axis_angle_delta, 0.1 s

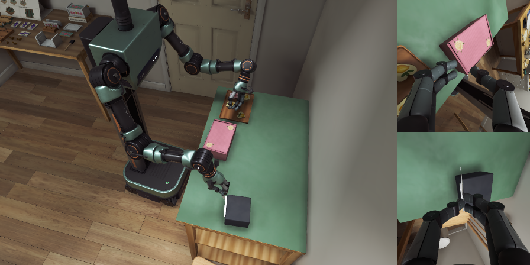R 620 -372 153, 37 0 -93, 92 14 37, 0, tips 0 -6 144, 12 6 146, -12 6 146. L 528 128 159, -14 -63 -76, -50 -62 61, 24, tips 0 21 145, 12 -20 147, -12 -20 147. Base. Camera 732 -881 1261, -23 56 -79, 94 35 -3

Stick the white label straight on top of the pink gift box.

right position: -1.2 5.4 0.1; rotation: -0.15 0.63 -0.76 2.0; thumb: 0.0 2.2 -1.3; index: 0.0 -1.6 -0.9; middle: 0.0 -1.8 -1.0
left position: 0.0 0.0 0.0; gripper: 2.4; thumb: 0.0 0.0 0.0; index: 0.0 0.0 0.0; middle: 0.0 -0.1 0.0
base: 0.0 0.0 0.0
